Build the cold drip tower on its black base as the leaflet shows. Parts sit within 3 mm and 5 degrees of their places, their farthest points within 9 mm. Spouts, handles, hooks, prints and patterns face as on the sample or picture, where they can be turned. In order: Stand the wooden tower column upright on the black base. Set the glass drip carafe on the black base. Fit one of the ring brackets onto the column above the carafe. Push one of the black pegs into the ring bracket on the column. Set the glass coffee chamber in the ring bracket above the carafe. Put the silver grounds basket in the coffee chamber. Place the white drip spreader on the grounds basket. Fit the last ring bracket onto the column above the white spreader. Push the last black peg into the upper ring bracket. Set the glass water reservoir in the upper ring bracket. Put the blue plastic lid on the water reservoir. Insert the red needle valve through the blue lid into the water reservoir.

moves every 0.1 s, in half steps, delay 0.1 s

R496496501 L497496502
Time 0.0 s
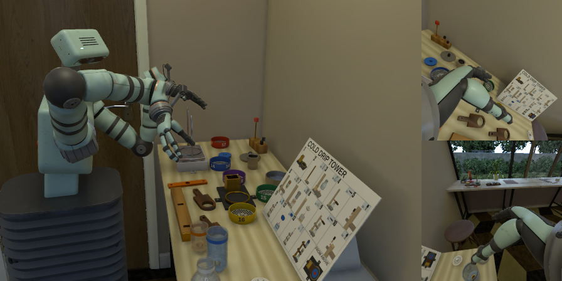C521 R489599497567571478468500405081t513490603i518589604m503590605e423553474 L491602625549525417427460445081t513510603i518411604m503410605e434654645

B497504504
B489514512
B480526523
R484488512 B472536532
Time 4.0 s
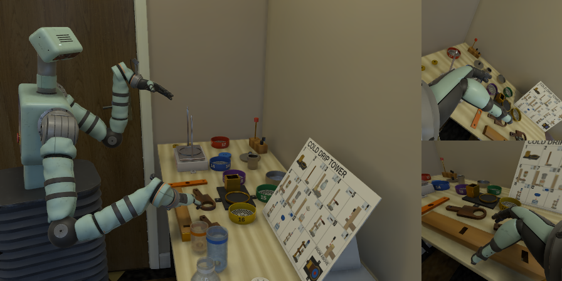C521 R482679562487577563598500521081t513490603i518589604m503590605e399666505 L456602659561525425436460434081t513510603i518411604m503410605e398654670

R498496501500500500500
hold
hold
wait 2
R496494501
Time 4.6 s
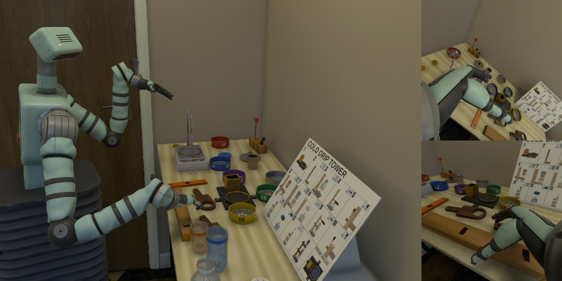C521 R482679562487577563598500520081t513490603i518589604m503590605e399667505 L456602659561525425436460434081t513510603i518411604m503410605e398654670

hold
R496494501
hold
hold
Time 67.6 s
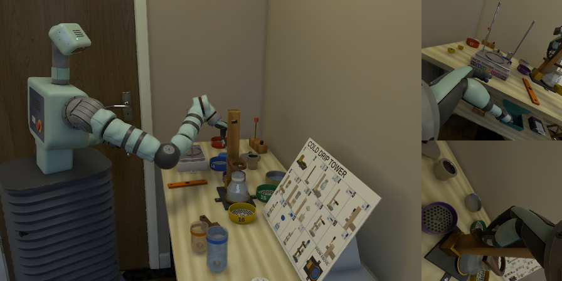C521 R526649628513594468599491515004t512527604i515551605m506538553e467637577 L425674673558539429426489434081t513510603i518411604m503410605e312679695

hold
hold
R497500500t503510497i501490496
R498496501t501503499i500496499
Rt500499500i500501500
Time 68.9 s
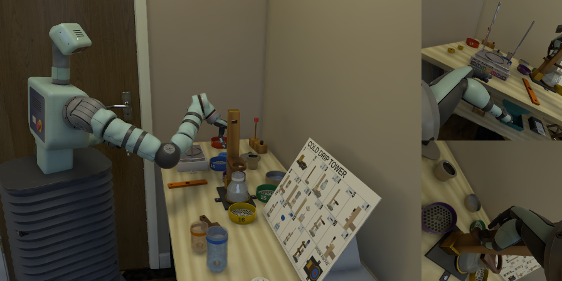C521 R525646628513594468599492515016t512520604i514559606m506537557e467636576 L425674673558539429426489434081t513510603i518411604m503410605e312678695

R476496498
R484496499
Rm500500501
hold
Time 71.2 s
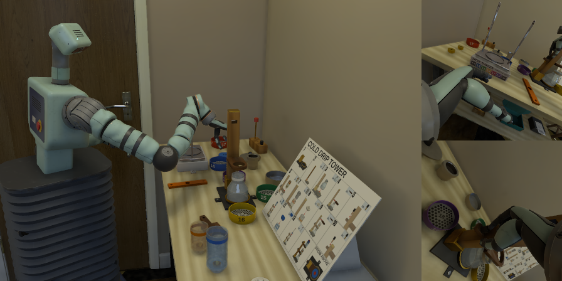C521 R521647627515594468598489514016t513519604i513559606m506537562e466638575 L425674673558539429426489434081t513510603i518411604m503410605e312679695

R497500500499500506500
R498490501499500508500
R500484500500498507500i501498500
Ri499500500
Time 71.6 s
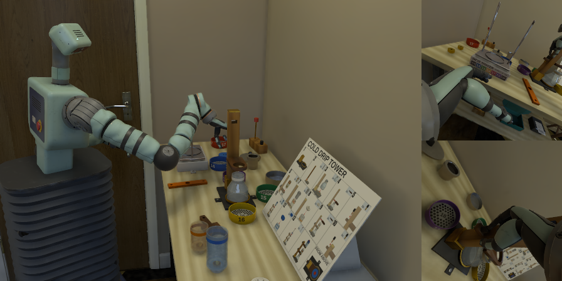C521 R521646627512594467599492515016t513519604i513558606m506537562e466638576 L425674673558539429426489434081t513510603i518411604m503410605e312679695

Ri499502500
Ri499502500
Ri500502500
hold
hold
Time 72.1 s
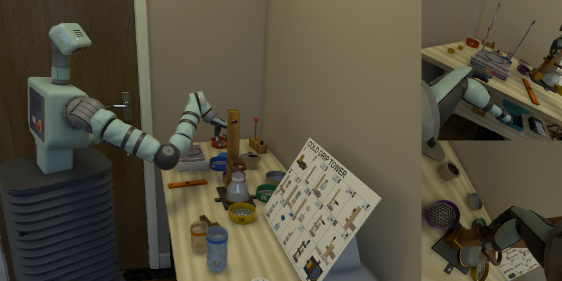C521 R521645627511594468599494515016t513519604i513559606m506537562e467637576 L425674673558539429426489434081t513510603i518411604m503410605e312678695

hold
hold
R493476510500502500500t500495501i500504500
R483460521503504500500t500490501i500510500
R453470511510510500500t500485500i500515500e508480494
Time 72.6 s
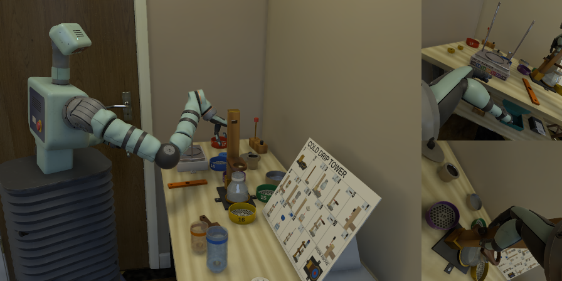C521 R520642629510594468599494514020t513517605i513562606m506537562e467637578 L425674673558539429426489434081t513510603i518411604m503410605e312678695

R422492494517518502500t500483500i500517500e508452441
R412506474522522503500t500482499i500517499e504424409
R416516459524526505500t500484498i500514498e495412401
R432520441524530505500e480418402
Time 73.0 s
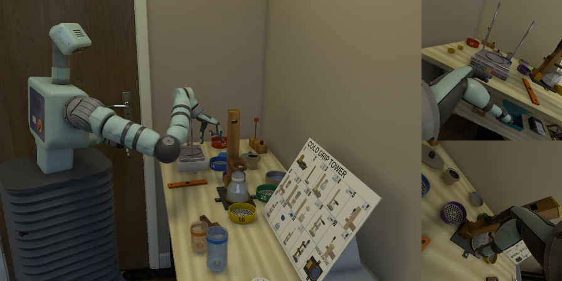C521 R505642627507598480600493500051t513497605i513583605m506537562e469628568 L425674673558539429426489434081t513510603i518411604m503410605e312678695

R451522426522532503500i500504499e464442407
R467522417518532501500
R476520410517532499500
R484520404519532498500e429458411
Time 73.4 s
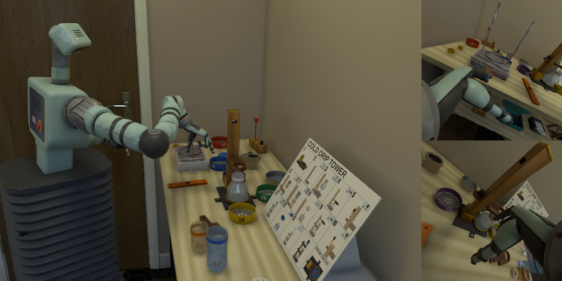C521 R496647611503600495597495476061t513490603i513589604m506537562e462614547 L425674673558539429426489434081t513510603i518411604m503410605e312678695

R489518400518532497500e424458420
R493518399515532496500e421488430
R496520400514532495500e415534434
R498518396514532492500
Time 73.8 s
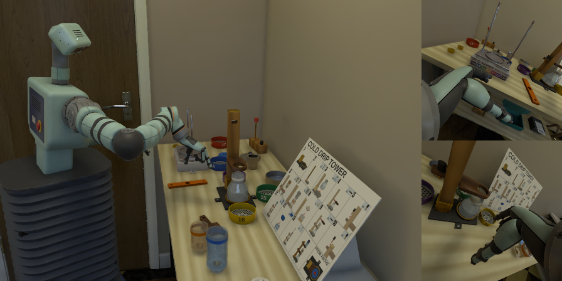C521 R495652590506599508589498454061t513489603i513589604m506537562e445608529 L425674673558539429426489434081t513510603i518411604m503410605e312678695

R496516392513534490500
R493514392511534491500
R491514393510534490500
R490512394509534488500
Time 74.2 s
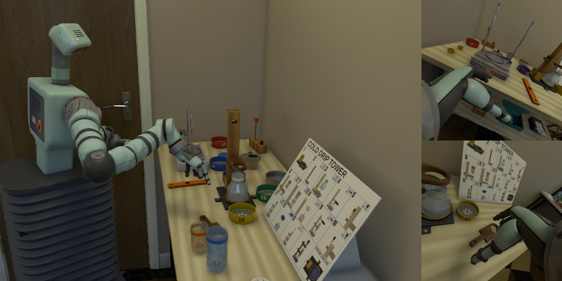C521 R495655567515597516575499434061t513489603i513589604m506537562e425622519 L425674673558539429426489434081t513510603i518411604m503410605e312679695

R487510397509534488500
R485508398509534488500
R482504401509534488500
R479500400509534488500
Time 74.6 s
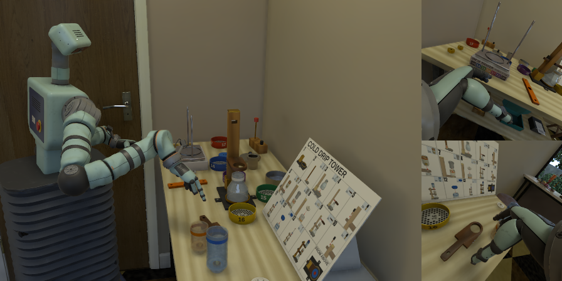C521 R493657544528594518556499417061t513489603i513589604m506537562e407631517 L425674673558539429426489434081t513510603i518411604m503410605e312679695

R479498400507534487500
R481502406506534485500
R486508415505530486500
R498520448502520493500
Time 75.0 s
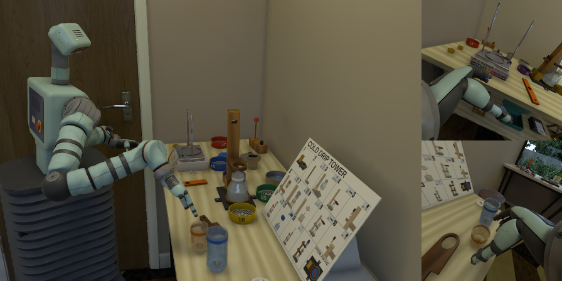C521 R490657522542589515534500406061t513489603i513589604m506537562e394636518 L425674673558539429426489434081t513510603i518411604m503410605e312679695

R509530483500510497500
R509522498
hold
R500498503
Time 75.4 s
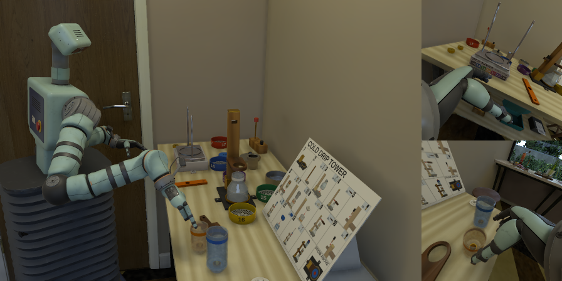C521 R491662517545588513527501404061t513489603i513589604m506537562e393640520 L425674673558539429426489434081t513510603i518411604m503410605e312679695

hold
R500500503t500508502i500498501
R509512506t500510501i500496501
R519524508t500509501i500496501
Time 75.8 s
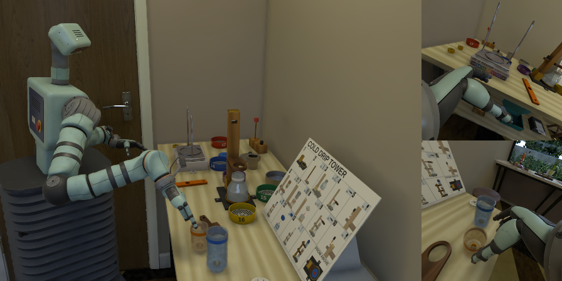C521 R492663518545588513527500404057t513493604i513588604m506537562e393640520 L425674673558539429426489434081t513510603i518411604m503410605e312679695

R519532508t500505500i500495501
R516534508499498498500t500505500i500494500
R512530506t500505500i500494500
R508522504500500500500t500505500i500495500
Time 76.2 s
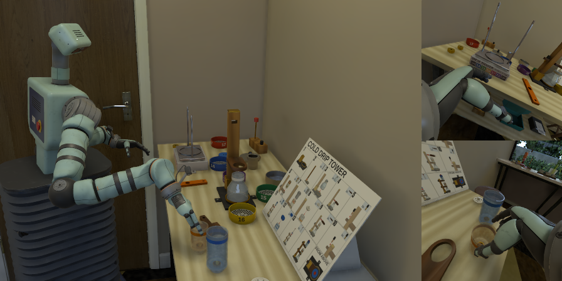C521 R496670519545588513528500404046t513500604i513582605m506537562e396644522 L425674673558539429426489434081t513510603i518411604m503410605e312679695

R502512503t500505500i500495500
Rt500505500i500494500
Rt500504500i500495500
Rt500504500i500495500
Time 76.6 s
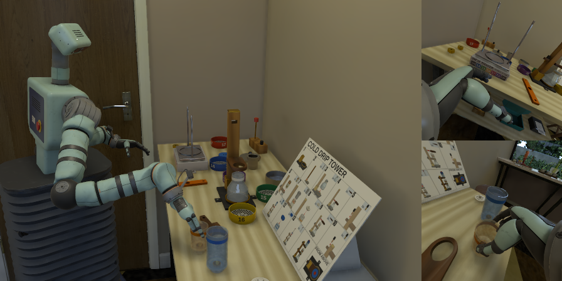C521 R497673520545588513528500404036t513507604i513574605m506537562e397646523 L425674673558539429426489434081t513510603i518411604m503410605e312679695

Rt500498500i500495500
Rt500502500
Rt500509500i500491500m500500498
Rt501516499i501487499m500500497
Rt501516499i501486499
Rt501517498i501485498m500500497
